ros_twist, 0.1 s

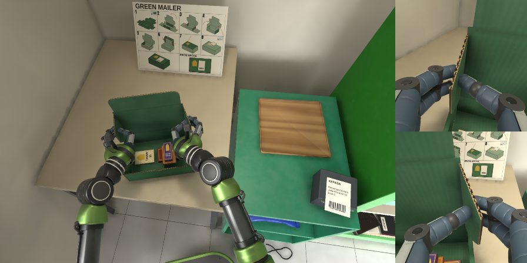R 616 -114 187, 95 -6 -32, -6 -100 1, 0, tips 0 5 139, 12 20 145, -12 22 145. L 633 108 188, 94 10 -32, 10 -99 0, 0, tips 0 4 141, 12 -11 145, -12 -13 145. Base. Camera 193 -94 859, 49 -7 -87, -21 -98 -4

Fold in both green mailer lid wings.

right_twist: {linear: {x: 0.000, y: 0.000, z: 0.000}, angular: {x: 0.00, y: 0.00, z: 0.00}}
right_gripper: {position: 0.000}
right_thumb: {thumb_x: 0.000, thumb_y: 0.016, thumb_z: -0.002}
right_index: {index_x: 0.000, index_y: -0.018, index_z: 0.002}
right_middle: {middle_x: 0.000, middle_y: 0.000, middle_z: 0.000}
left_twist: {linear: {x: -0.006, y: 0.000, z: 0.015}, angular: {x: 0.02, y: -0.02, z: -0.34}}
left_gripper: {position: 0.000}
left_thumb: {thumb_x: 0.000, thumb_y: 0.000, thumb_z: 0.000}
left_index: {index_x: 0.000, index_y: 0.013, index_z: -0.005}
left_middle: {middle_x: 0.000, middle_y: 0.000, middle_z: 0.000}
cmd_vel: {linear: {x: 0.000, y: 0.000}, angular: {z: 0.00}}
